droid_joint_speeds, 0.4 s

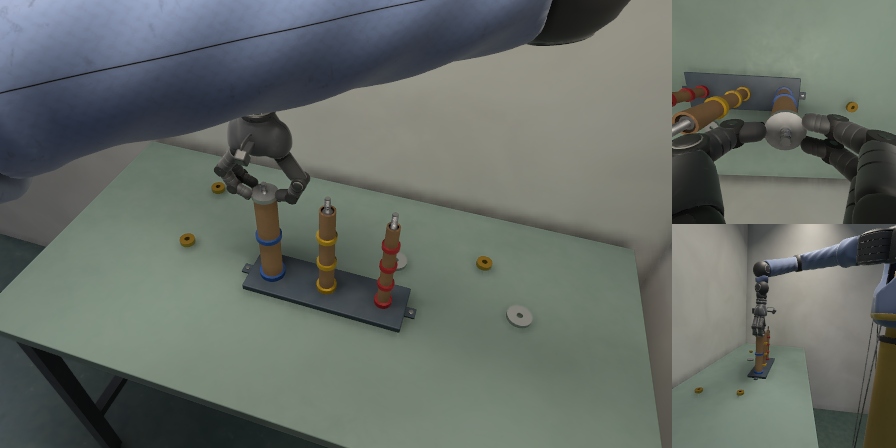R joints 76 117 -96 124 -71 -5 66, 256 -737 241, 1 0 -100, 87 49 1, 40, tips 0 -32 159, 15 30 160, -15 31 160. Torso joints 828. Base. Camera -330 -358 859, 51 -49 -71, -68 -74 2

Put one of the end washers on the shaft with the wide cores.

[0.00, 0.00, 0.00, 0.00, 0.00, 0.00, 0.00, 0.73, 0.000, -0.014, 0.002, 0.000, 0.011, 0.002, 0.000, 0.009, 0.002, 0.000, 0.000, 0.000, 0.000]
